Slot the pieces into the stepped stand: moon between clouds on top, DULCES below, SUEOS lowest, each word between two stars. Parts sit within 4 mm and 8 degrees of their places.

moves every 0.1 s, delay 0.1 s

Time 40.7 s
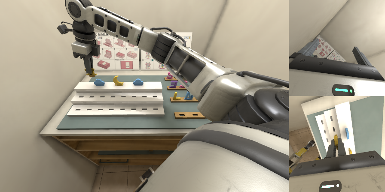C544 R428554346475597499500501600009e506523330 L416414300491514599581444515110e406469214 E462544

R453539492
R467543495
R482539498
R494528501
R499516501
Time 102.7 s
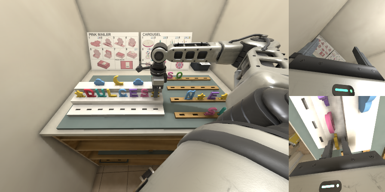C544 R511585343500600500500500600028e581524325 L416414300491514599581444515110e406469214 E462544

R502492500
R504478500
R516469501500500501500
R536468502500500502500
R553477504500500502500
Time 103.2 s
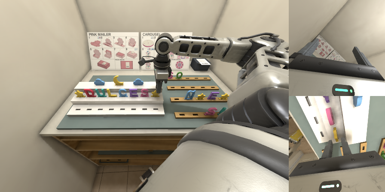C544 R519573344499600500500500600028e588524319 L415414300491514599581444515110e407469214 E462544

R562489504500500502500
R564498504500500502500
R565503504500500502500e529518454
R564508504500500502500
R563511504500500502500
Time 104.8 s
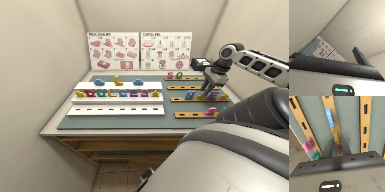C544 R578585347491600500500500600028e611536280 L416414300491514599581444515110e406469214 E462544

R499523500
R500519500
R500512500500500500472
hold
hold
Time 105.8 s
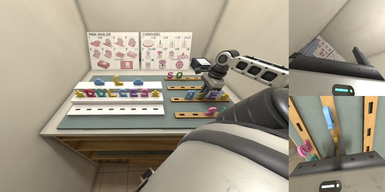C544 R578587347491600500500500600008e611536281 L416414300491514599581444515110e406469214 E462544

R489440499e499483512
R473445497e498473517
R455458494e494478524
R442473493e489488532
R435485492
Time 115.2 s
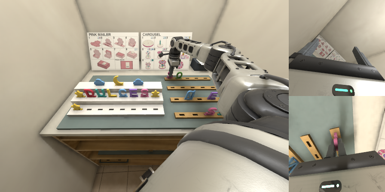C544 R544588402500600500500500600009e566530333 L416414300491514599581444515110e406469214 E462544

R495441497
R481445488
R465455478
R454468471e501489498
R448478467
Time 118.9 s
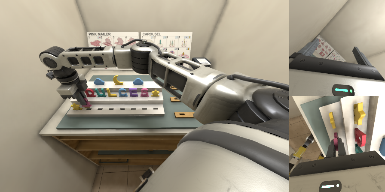C544 R425585327500600500500500600009e497528325 L416413300491514599581444515110e407469214 E462544

R500514500
R500509500
R500505500
hold
hold
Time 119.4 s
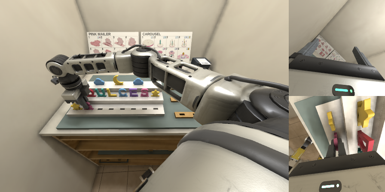C544 R425589327500600500500500600009e497531325 L416413300491514599581444515110e407469214 E462544

R500500500500500500519
hold
hold
hold
R500498500
R502485500
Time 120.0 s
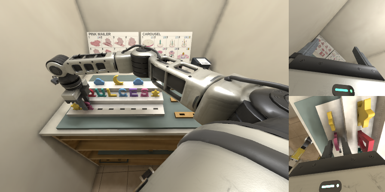C544 R425589327500600500500500600028e497531325 L416413300491514599581444515110e407469214 E462544

R508472500
R527467501
R546470501
R559479502
R563489501
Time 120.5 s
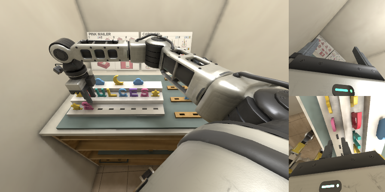C544 R442575327499600501500499600028e514525334 L416413300492514599581444515110e407469214 E462544

R565497500
R566501499
R566502499e564500504
R566503499e565499497
R566504499e566501492
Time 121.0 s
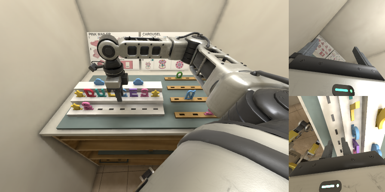C544 R476575327499600501500499600028e548526338 L416414300491514599581444515110e407469214 E462544

R566504498e566502484
R566503498e566500477
R566504498
R566504497
R566504497
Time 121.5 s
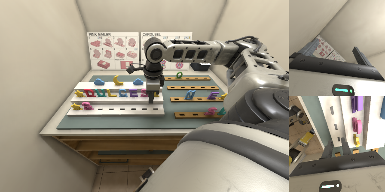C544 R511577326499600501500499600028e583526323 L416414300492514599581444515110e407469214 E462544

R566503497
R565503497
R565503496
R565503496e534499429
R565503495e524501429
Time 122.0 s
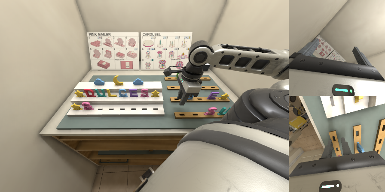C544 R546578324499600500500500600028e609525288 L416414300492514599581444515110e407469214 E462544

R565503496e516500431
R565503495e507499439
R564503495e502501447
R562503495e499501454
R557504495e497500464
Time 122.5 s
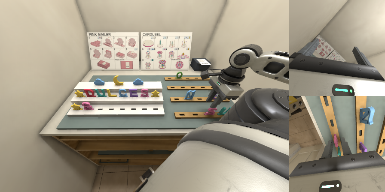C544 R580580321499600500501500600028e613525256 L416414300491514599581444515110e406469214 E462544

R542506496e497501479
R526507498
R512505499
R504502500
hold
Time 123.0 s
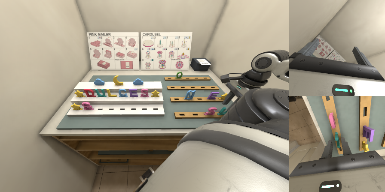C544 R593583319500600500500500600028e612526250 L416414300491514599581444515110e407469214 E462544

hold
R499513500
R499525500
R500525500
R500517501500500500472
R500508500
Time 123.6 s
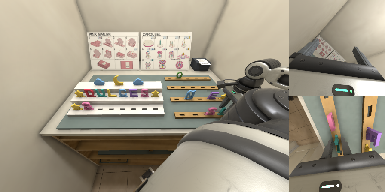C544 R593591319500600500500500600028e612527251 L416414300491514599581444515110e407469214 E462544

hold
hold
R500498500
R500485500e500500498
R500468500e501497497
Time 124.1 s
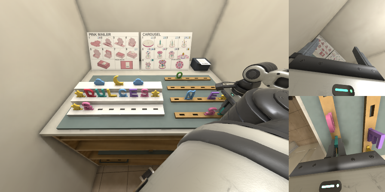C544 R593591320500600500500500600008e612527250 L416414300491514599581444515110e406469214 E462544

R499451500e500491499 Le500500500
R494442500e500487504
R475449502e502489514
R455463505e503491529
R441480506
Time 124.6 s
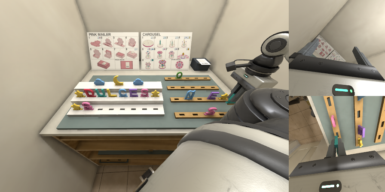C544 R586566320500600501500499600008e613522256 L416414300491514599581444515110e406469214 E462544

R436492506
R434500506
R433504505
R433506505e483504570
R433507504e474510574
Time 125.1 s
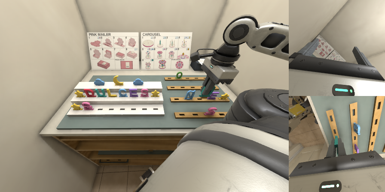C544 R552564323501600500500500600008e609520287 L416414300491514599581444515110e406469214 E462544

R434507504
R434506504
R434506504
R434506503
R434506502
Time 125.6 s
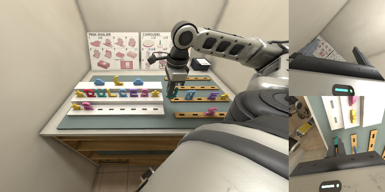C544 R517567326500600500500500600008e584528323 L416414300491514599581444515110e406469214 E462544

R434506502
R433506502e430509528
R434506501e433503520 Le500501502
R434506501e435495513
R434506501e438494507
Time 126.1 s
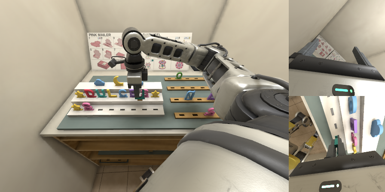C544 R482570327501600500501500600008e547532337 L415414300491514599581444515110e406470215 E462544

R434505501
R434506500
R436510500
R440514500
R454518500
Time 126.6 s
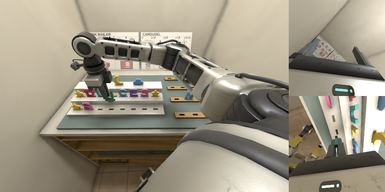C544 R447574327501600500501500600008e515532334 L416414300491514599581444515110e407469215 E462544

R471521500
R487516501
R496508502
R500504502
hold
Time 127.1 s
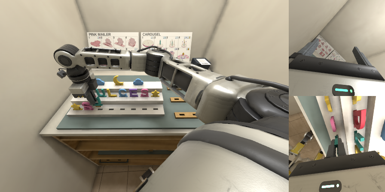C544 R436582327500600500500500600008e508534331 L416414300491514599581444515110e406469215 E462544

R501501500
hold
R500501500
hold
hold
hold
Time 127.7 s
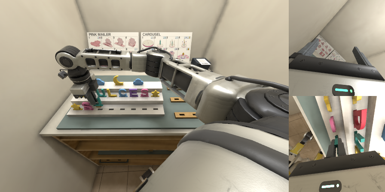C544 R436582327500600500500500600008e508535331 L416414300491514599581444515110e406469215 E462544

R500508500
R500516500
R500518500
R499514500
R500509500
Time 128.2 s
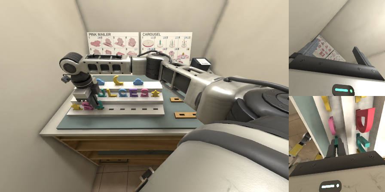C544 R436589327500600500500500600008e508538331 L416414300491514599581444515110e406469215 E462544

R500505500
hold
hold
hold
R500500500500500500520
hold
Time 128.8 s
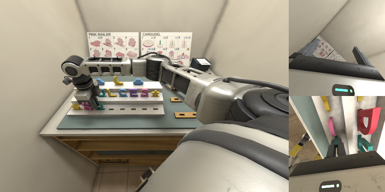C544 R436590327500600500500500600008e508539330 L416414300491514599581444515110e406469215 E462544

hold
hold
R500492500e499493501
R501478500e499487502
R510463501e507481506
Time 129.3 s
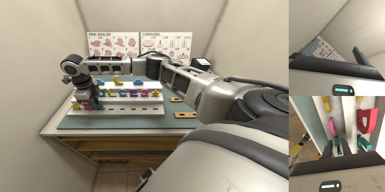C544 R436586327500600500500500600028e508536331 L416414300491514599581444515110e406469215 E462544

R524454503
R538456505
R550466507
R558478508e554484513
R562487508e561485508
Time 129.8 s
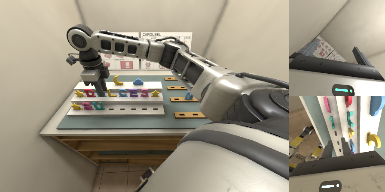C544 R457567330499600501500499600028e528527337 L416414300492514599581444515110e406469215 E462544

R564494508e563494503
R565499509e563500497
R565502509
R564504508
R564507508
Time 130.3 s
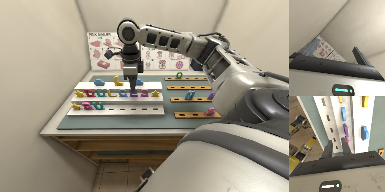C544 R491566334499600500500500600028e562526334 L416414300492514599581444515110e406469215 E462544

R564508508
R564509508
R563509508
R563509509
R563509509
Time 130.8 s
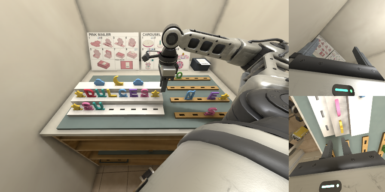C544 R525570338499600500500500600028e593526315 L416414300492514599581444515110e406469215 E462544

R563510508
R563509508
R563509509e524494455
R563509509e517497461
R562509508e514497463
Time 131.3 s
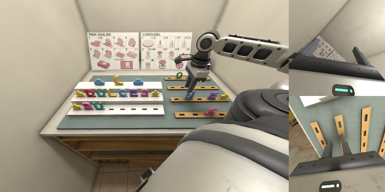C544 R559575343499600500500500600028e608522290 L416414300491514599581444515110e406469215 E462544

R562509508e510495468
R561509508e506498477
R559509508
R548510507
R533511504
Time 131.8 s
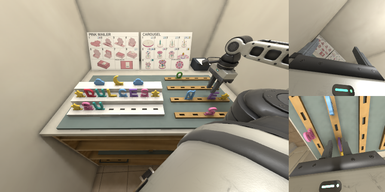C544 R590580346499600500501500600028e612520278 L416413300491514599581444515110e406469215 E462544

R517508502
R506503501
R501501501
hold
hold
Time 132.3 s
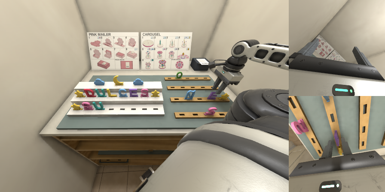C544 R594582347500600500500500600028e612520277 L416414300491514599581444515110e406469215 E462544

R499513500
R499525500
R500525500
R500517500500500500472
R500508499
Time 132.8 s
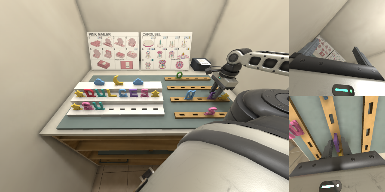C544 R594592347500600500500500600024e611521279 L416414300491514599581444515110e406469215 E462544

R500502500
hold
R500498500
R500485500
R500468500e501500495
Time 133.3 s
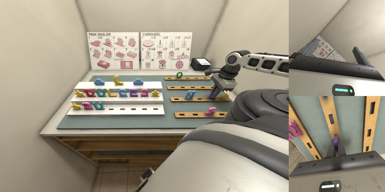C544 R594590347500600500500500600009e611520278 L416414300491514599581444515110e406469215 E462544

R499451500e501500495
R493442499
R475449496
R455464493
R441481492
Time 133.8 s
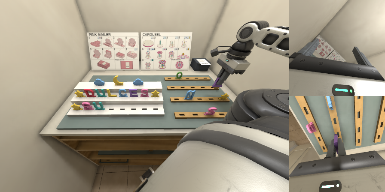C544 R584565346500600501500499600009e611519279 L416414300491514599581444515110e406469215 E462544

R436493491
R435501490e491505530
R434504490e487508537
R434506491
R434507491
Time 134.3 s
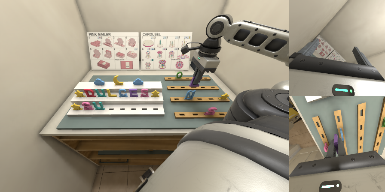C544 R550565341500600500500500600009e605522297 L416414300491514599581444515110e406469215 E462544

R435507490
R435506490
R435506491
R435507491
R435507491
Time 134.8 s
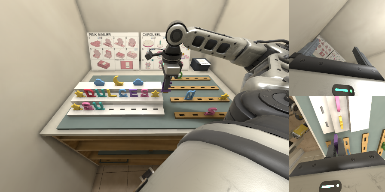C544 R515568336500600500500500600009e584528323 L416414300491514599581444515110e406469215 E462544

R435507490e439510535
R434506490
R434506490
R435507490
R435507491
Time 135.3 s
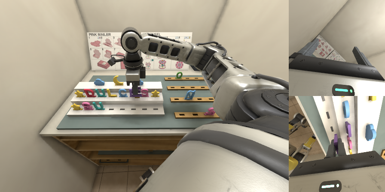C544 R480572331500600500501500600009e550533337 L416414300491514599581444515110e406469215 E462544

R436510491
R440514491
R455519493
R472521496
R488516499e491502498
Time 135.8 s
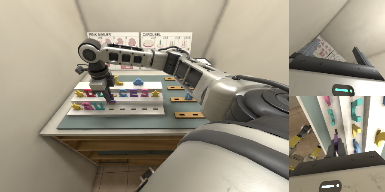C544 R453580327500600500500500600009e524537336 L416414300491514599581444515110e407469215 E462544

R496509501e499499500
R500503501e501501500
R501502500
hold
R500501500
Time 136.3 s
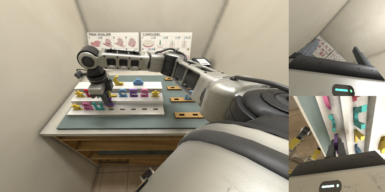C544 R452582327500600500500500600009e523538336 L416414300491514599581444515110e406469215 E462544

hold
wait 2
R500509500
R500517500
R500518500
R500514501
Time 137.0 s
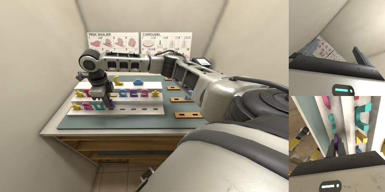C544 R452587327500600500500500600009e524540335 L416414300491514599581444515110e406469215 E462544

R500509500
R500505500
hold
hold
R500501500500500500519
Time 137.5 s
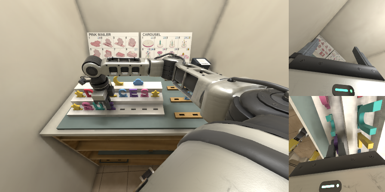C544 R452590327500600500500500600009e524541335 L416414300491514599581444515110e406469215 E462544

hold
hold
hold
R500497500
R501484500
R505470501
